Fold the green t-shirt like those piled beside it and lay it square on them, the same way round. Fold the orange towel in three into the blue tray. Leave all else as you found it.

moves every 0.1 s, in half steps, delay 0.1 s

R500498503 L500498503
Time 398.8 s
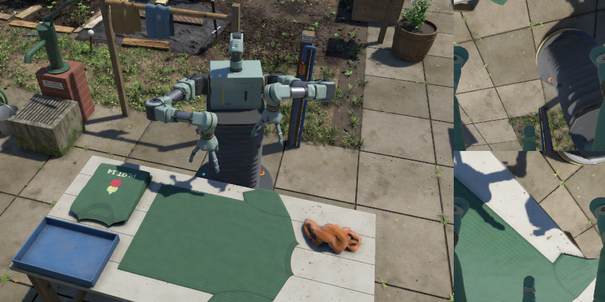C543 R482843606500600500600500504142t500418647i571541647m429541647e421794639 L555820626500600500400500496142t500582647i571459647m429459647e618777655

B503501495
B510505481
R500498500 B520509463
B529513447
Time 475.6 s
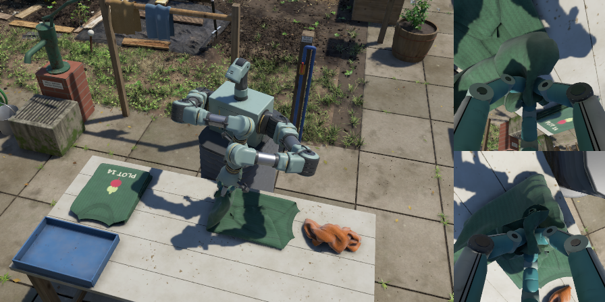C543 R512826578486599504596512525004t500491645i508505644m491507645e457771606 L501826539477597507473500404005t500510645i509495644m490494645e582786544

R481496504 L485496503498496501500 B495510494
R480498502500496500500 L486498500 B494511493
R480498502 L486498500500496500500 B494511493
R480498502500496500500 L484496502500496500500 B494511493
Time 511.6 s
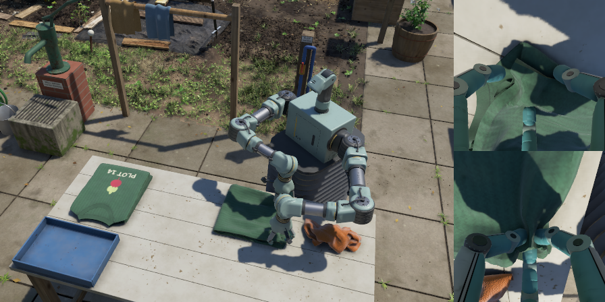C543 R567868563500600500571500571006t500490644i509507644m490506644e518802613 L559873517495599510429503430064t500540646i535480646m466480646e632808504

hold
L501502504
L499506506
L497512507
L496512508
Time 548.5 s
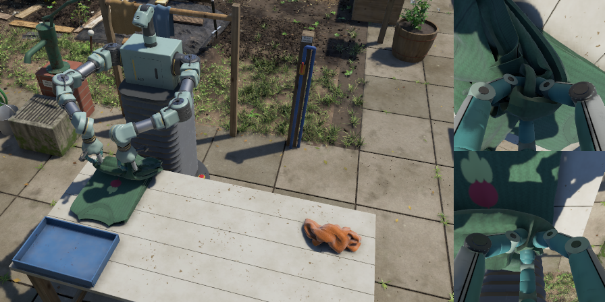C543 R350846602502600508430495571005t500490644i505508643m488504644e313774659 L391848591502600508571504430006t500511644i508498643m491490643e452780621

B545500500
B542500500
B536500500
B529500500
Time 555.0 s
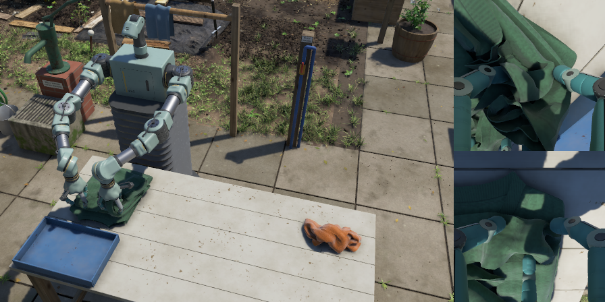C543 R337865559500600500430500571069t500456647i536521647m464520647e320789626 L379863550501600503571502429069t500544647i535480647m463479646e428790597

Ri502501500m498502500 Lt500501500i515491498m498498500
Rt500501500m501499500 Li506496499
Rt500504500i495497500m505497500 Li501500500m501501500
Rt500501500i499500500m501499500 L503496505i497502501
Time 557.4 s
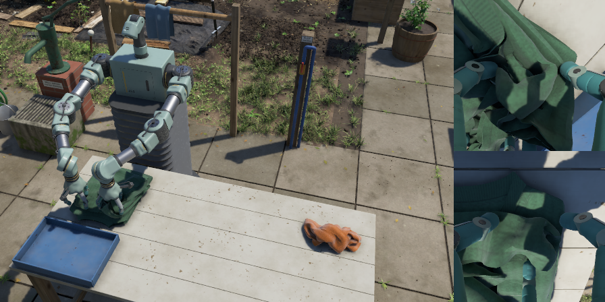C543 R338864559500600500430500571080t500452647i542524647m459524646e320788626 L379862550501600503571502429081t500548647i542476647m458476646e428790597

R499496508
hold
R500496507
hold
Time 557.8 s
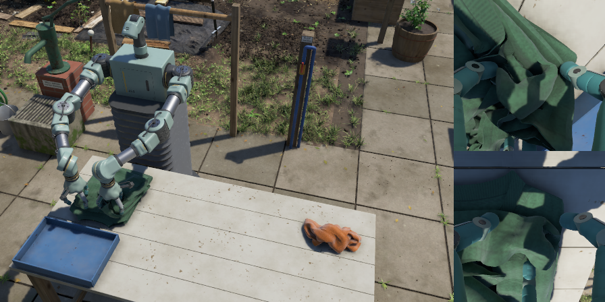C543 R337864559500600500430500571080t500452647i542524647m459524646e320788626 L379862550501600503571502429081t500548647i542476647m458476646e429790597

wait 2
R501496502 L501496502
R499496498497500500500 L500496497497500500500
R499496491493500500500 L499496491494500502500
R497496485491500501500 L497494485490500503500
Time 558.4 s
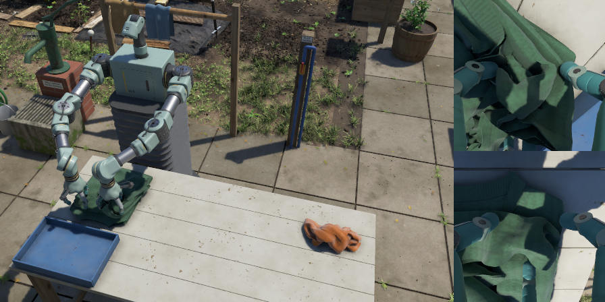C543 R337864559500600499430501571080t500452647i542524647m459524646e320788626 L379862549501600502571501430081t500548647i542476647m458476646e428790597

R495496479490500503500 L497492478486500505500
R494496475488498504500 L495492472483500504500
R492494471485500503500 L496492466483500504500
R494494470483500504500 L494492467482500503500
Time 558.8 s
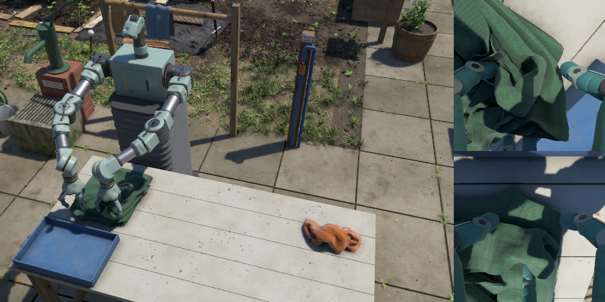C543 R336864554498600493430503571080t500452647i542524647m459524646e321789626 L378861545498600495571498430081t500548647i542476647m458476646e429790597

R492494471483500504500 L494492467481500504500
R492494471483500504500 L495492469481500504500
R492492471483500504500 L497492468482500506500
R492492471483500504500 L497492468483500504500
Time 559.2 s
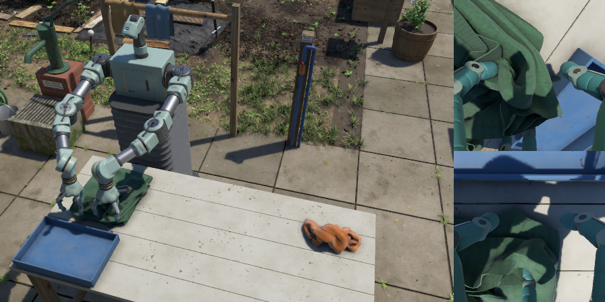C543 R335864549496599485429508570080t500452647i542524647m459524646e322789626 L376860538496599485571492430081t500548647i542476647m458476646e428790598

R492492471483500504500 L496494466482500506500i499501500
R491492470482500503500 L495494465481500504500
R490492468481500504500 L496496463479500505500
R488492469479500505500 L496494463479500505500
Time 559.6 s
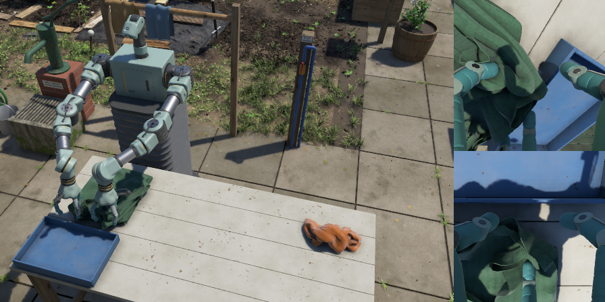C543 R333863542494597475429513570080t500452647i542524647m459524646e324790626 L375860531493597475571487431081t500548647i542476647m458476646e427791598

R489492471480500507500 L497496465482500506500
R489492471482500506500 L497496465482500506500
R489492474482500506500 L499496467482500506500
R491492477482500503500 L499496471482500503500
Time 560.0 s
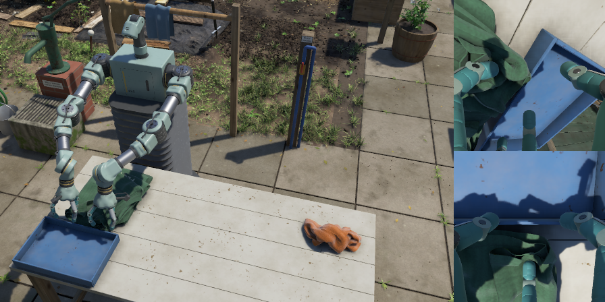C543 R331862536490593465429518568080t500452647i542524647m459524646e324791625 L374860524490593466572483433081t500548647i542476647m458476646e425792598

R492492481483500504500 L501496477485500503500
R492490486485500503500 L500492483485500503500
R493480490488500504500 L501484487488500504500
R495468493491500501500 L503472490490500503500i499500499
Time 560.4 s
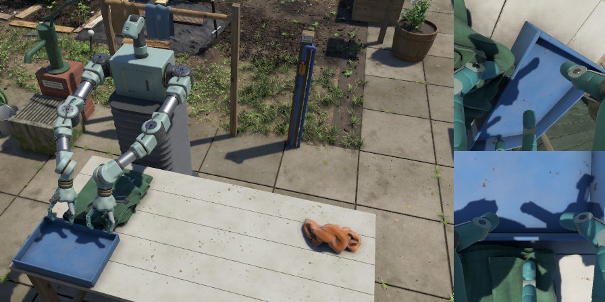C543 R329861531488589456428523566080t500452647i542524647m459524646e324792626 L374859519488589457572478434080t500548647i542476647m458476646e425793599

R497450495491500501500 L503458493491500501500
R496440498494500502500 L505448497492500503500
R496440501494500502500 L504448499494500502500i501500500
R497448502 L504456499
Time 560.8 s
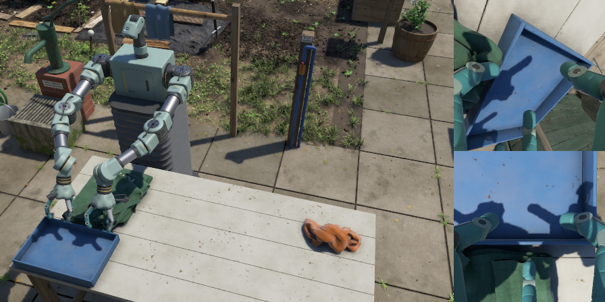C543 R328854530487587453428524565080t500452647i542524647m459524646e321788626 L374853517487588453573476435080t500548647i541476646m458476646e427791598

R501468504 L502470503i501500501
hold
hold
R501496504
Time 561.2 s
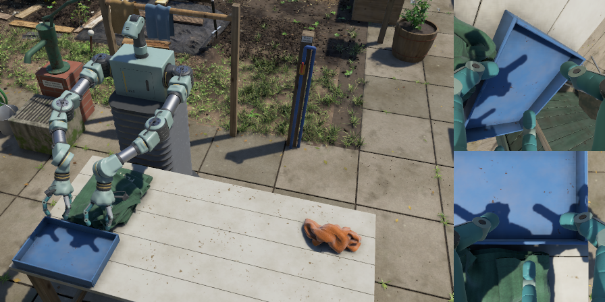C543 R328849529487587452428525565080t500452647i542524647m459524646e320784626 L374849516487587453573476436080t500548647i542476647m458476646e429788597

hold
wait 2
R500494507t500501500i499499500m501499500 L502494506
R500492507t500510499i487493498m513493498 L502490506
R501488509t500503500i497498500m503498500 L505484507502502499500
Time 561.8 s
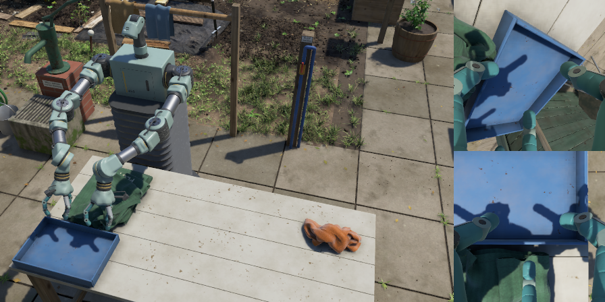C543 R328849529487587452428525565079t500452647i541524647m459524646e320784626 L374849516487587453573476436080t500548647i542476647m458476646e429788597

R501484509500498500500t500510498i488493498m512494498 L507480510
R501480512503498500500t500499500i503502501m497502501 L511474512503504498500
R501476512 L515470514506504498500
R502472513503498500500t500496501i505503501 L519464516508504497500
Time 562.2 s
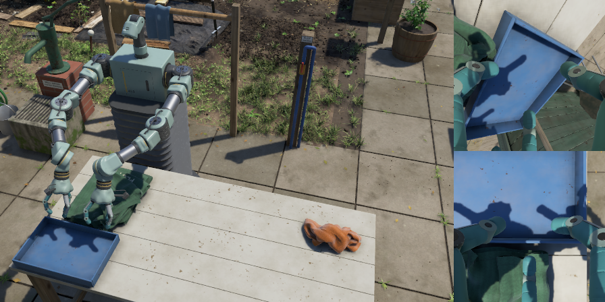C543 R328847530487587452428525564059t500461646i532518646m468519645e318783626 L374846517487588453572476435080t500548647i542476647m458476646e430786596

R502468516503496500500 L520460518508506497500
R500466517504496499500 L525458521509506496500
R498462518506496501500 L532456524509508496500
R498462521506496501500 L538454527509508496500
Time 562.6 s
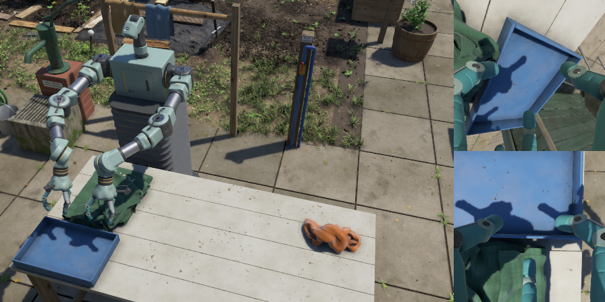C543 R328843532488588454426523563070t500457647i537521647m463522647e317779627 L378841519488590458569477431080t500548647i542476647m458476646e434782596

R496460522506496501500 L545456529511508495500
R496458525507496500500 L552456532511508495500
R493458525507496500500 L557458536513508494500
R491458526507496500500 L565460540513510494500
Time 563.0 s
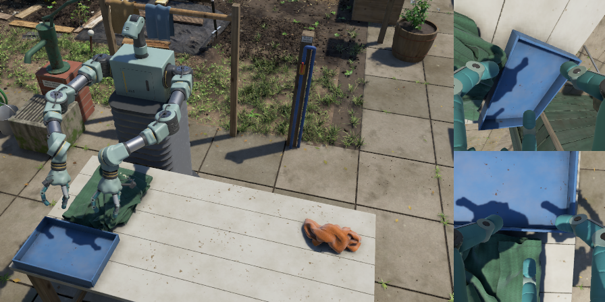C543 R327837534489589457425521563070t500457647i537521647m463522647e314775628 L384834523488592464565479427080t500548647i542476647m458476646e442776595

R490458527507496500500 L573462544515510494500
R489458530507496500500 L580464547514510495500
R486456532507496500500 L587468551515510494500
R483458534507496500500 L596472552513510494500
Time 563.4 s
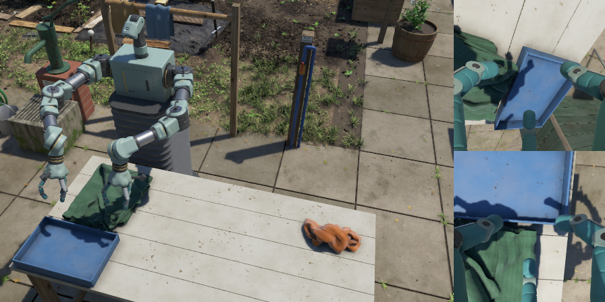C543 R326829539490591461423518562070t500457647i537521647m463522647e310768631 L398827530490595472560483422080t500548647i542476647m458476646e458769595

R483458534507496500500 L601476556514510492500
R481462535507496500500 L608480559514510492500
R479462537506496501500 L609484560515510494500
R477466536506496501500 L614488561514510495500
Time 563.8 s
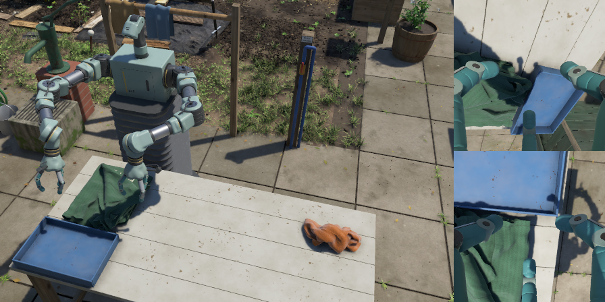C543 R323824543491593464422516561070t500457647i537521647m463522647e306764633 L413824538492597479555486418080t500548647i542476647m458476646e470766598

R474466536507496500500 L617492564514510495500
R474470536507494500500 L619496565513508494500
R474470536507496500500 L619498565513508494500
R477472536506496501500 L618502563513508494500
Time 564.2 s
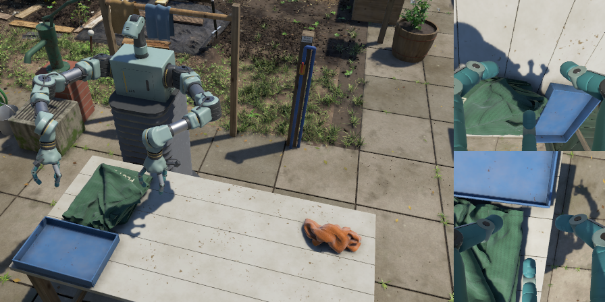C543 R319818549492594467421514559070t500457647i537521647m463522647e302760636 L432823547494599486550491414080t500548647i542476647m458476646e488764604

R475474535506496501500 L614504561511508495500
R476476532506496501500 L608504559511508495500
R475480530 L603506555509506496500
R478480528504498499500 L595506551509506496500
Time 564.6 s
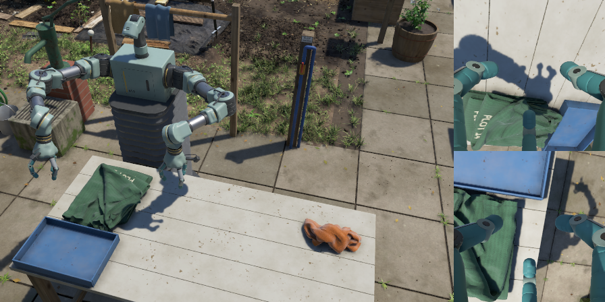C543 R316814554492595470419512558070t500457647i537521647m463522647e297756640 L452824557497600493546495411080t500548647i542476647m458476646e503764613

R480484527504498499500 L585508548508504497500
R483486522 L572504540507504495500
R487490519503498500500 L559504534505504497500
R488490514 L542502524
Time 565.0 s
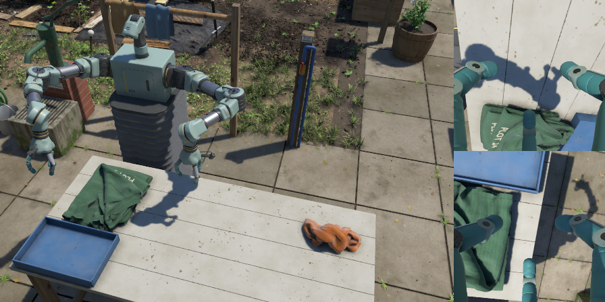C543 R313812558493596472418510557070t500457647i537521647m463522647e294754643 L467826564498600497543498410080t500548647i542476647m458476646e513765621

R491494511 L527500518503502498500
L515500511
hold
L502498503500500500500
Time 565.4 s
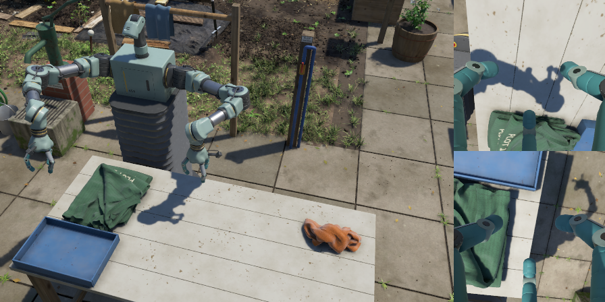C543 R311811560492596473418510556070t500457647i537521647m463522647e293754644 L473826567500600499542499409080t500548647i542476647m458476646e517766624

L500496503
hold
hold
hold
L497496502
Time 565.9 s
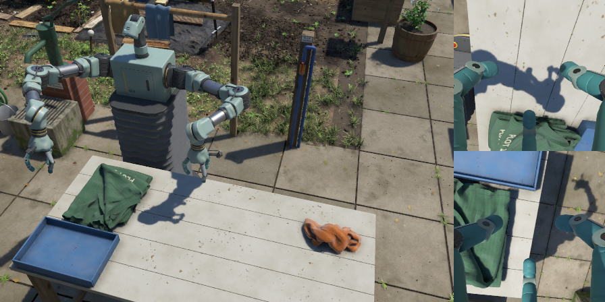C543 R311811560492596473418510556070t500457647i537521647m463522647e293754644 L474826567500600499542500409080t500548647i542476647m458476646e517766624

R497498502 L496496501
hold
L496496501
hold
hold
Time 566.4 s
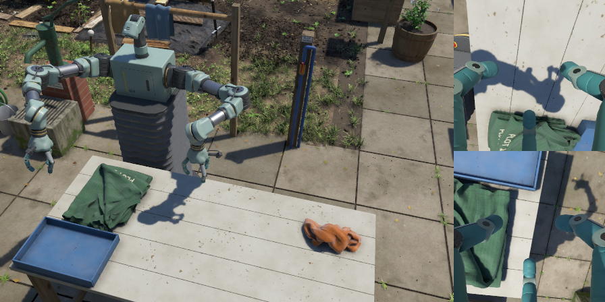C543 R311811560492596473418510556070t500457647i537521647m463522647e293754644 L473826567500600499542500409080t500548647i542476647m458476646e517766624

hold
B501503500
B503512500
B507526499
B511539499
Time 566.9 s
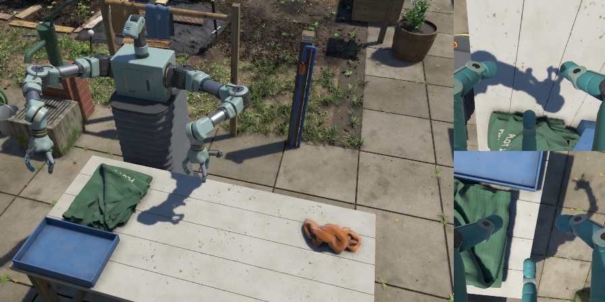C543 R312811559493596472418510556070t500457647i537521647m463522647e295754643 L475825566500600499542499409080t500548647i542476647m458476646e518766623

B513549499
B514554500
B514554499
R496496508500500500500 B513548499
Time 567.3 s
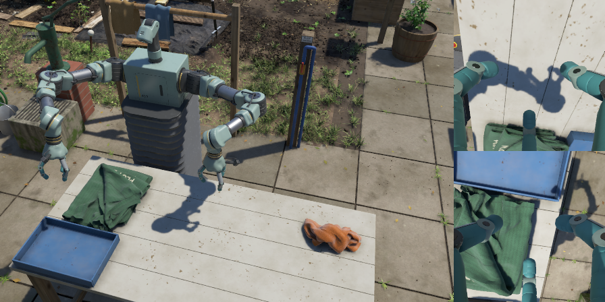C543 R332811547492596473418509557070t500457647i537521647m463522647e312754633 L494827554500600500542500409080t500548647i542476647m458476646e535766613

B511538499
R487498509 B507525500
B503511500
hold
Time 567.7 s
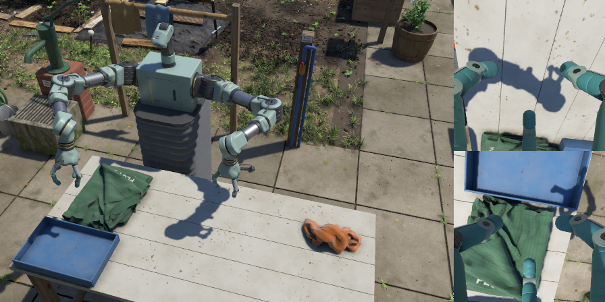C543 R344811540492596473418509557070t500457647i537521647m463522647e325754625 L507827547499600500542500409080t500548647i542476647m458476646e549766604

hold
hold
hold
hold
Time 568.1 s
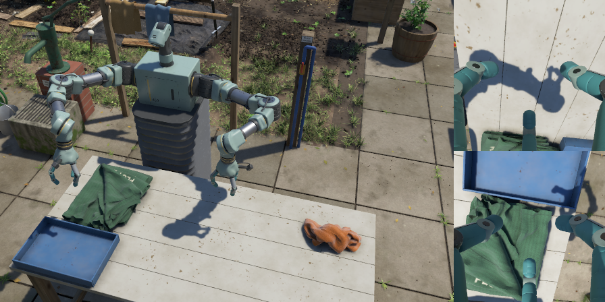C543 R342811541493596473418510557070t500457647i537521647m463522647e326754625 L505826548500600499542499409080t500548647i542476647m458476646e550766604

hold
hold
hold
hold
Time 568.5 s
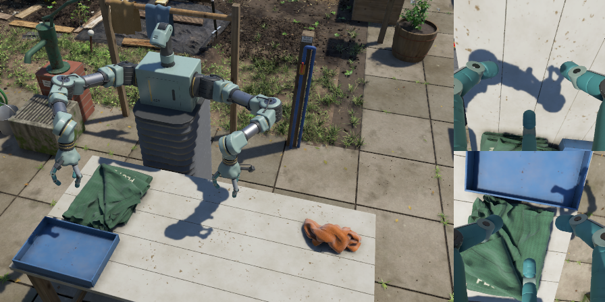C543 R344811540492596473418509557070t500457647i537521647m463522647e327754625 L506826547500600500542500409080t500548647i542476647m458476646e550766604

hold
L500498503
hold
hold
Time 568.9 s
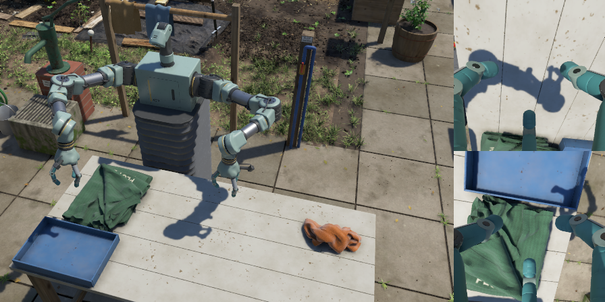C543 R344811541492596473418510557070t500457647i537521647m463522647e326754625 L506826547500600499542500409080t500548647i542476647m458476646e550766604

R502498506
R506498508501498502500
R516500513502494503500
R528502515503492505500
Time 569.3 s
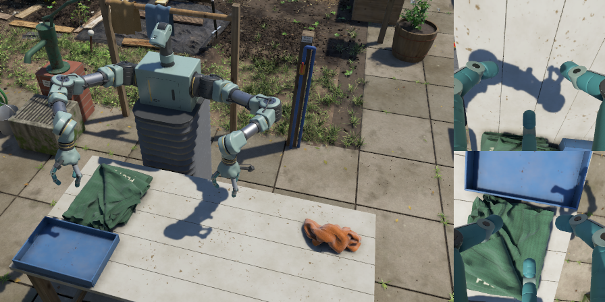C543 R344811541492596473418509556070t500457647i537521647m463522647e326754625 L506826547500600499542500409080t500548647i542476647m458476646e550766604

R541504520505490507500
R548506523506488508500 L500496503
R556506527507486507500
R560508529509484509500
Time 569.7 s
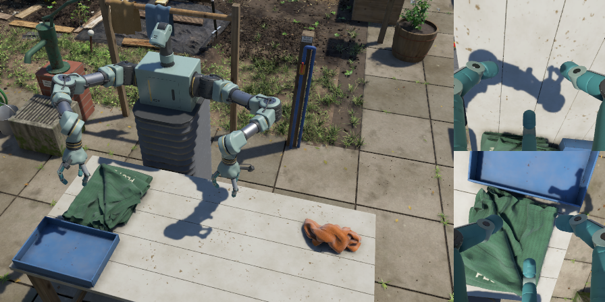C543 R351812544490596475414504552070t500457647i537521647m463522647e328752624 L506826547500600499542500409080t500548647i542476647m458476646e550766604

R566510531510482510500
R571512531509480513500
R574512531509480513500
R575512533510480515500
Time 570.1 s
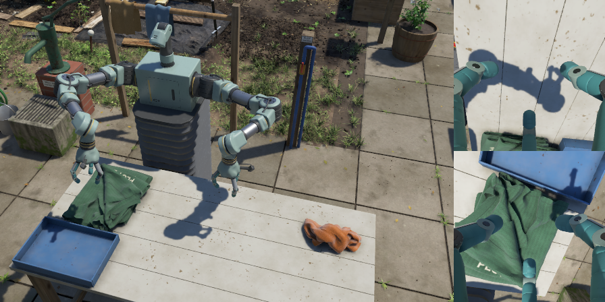C543 R364815549486597480409495541070t500457647i537521647m463522647e335750621 L506826547500600499542500409080t500548647i542476647m458476646e550766604

R576514534510480515500
R575516533510480515500
R572518532510480515500
R568518530510482515500
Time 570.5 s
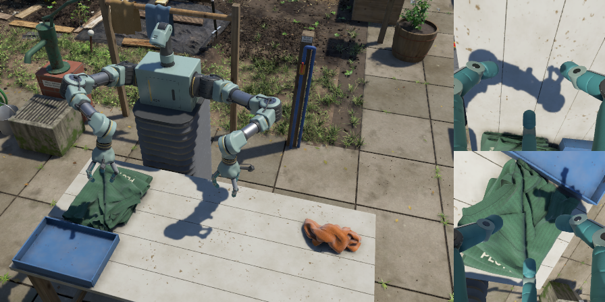C543 R375817553480597483406486531070t500457647i537521647m463522647e341748618 L506826547500600499542500409080t500548647i542476647m458476646e550766604

R564518528509482516500
R559518524509484516500
R555522522507486517500
R554528521508486519500
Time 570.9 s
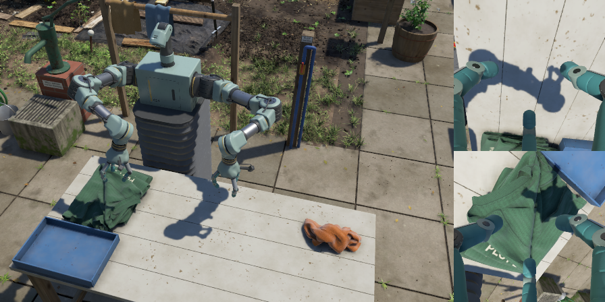C543 R386821557473595486405476520070t500457647i537521647m463522647e351747614 L506826547500600499542500409080t500548647i542476647m458476646e550766604

R554536521508486521500
R554544521507486524500
R553552519506486525500
R553558519507486527500
